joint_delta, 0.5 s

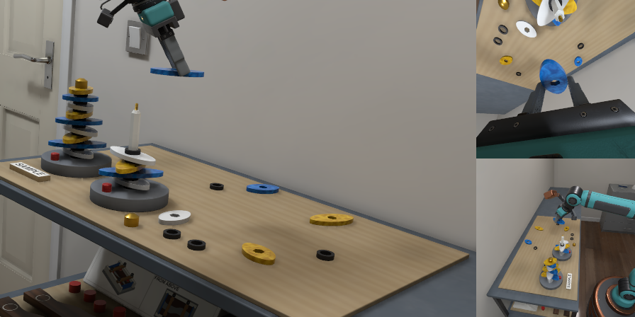R joints -7 -8 92 -13 69 26, 663 30 278, 48 -15 -86, 30 96 0, 45. Base. Camera 61 -1079 417, 55 80 -23, 84 -54 11

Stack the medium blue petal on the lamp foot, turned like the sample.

R435450613476450559489
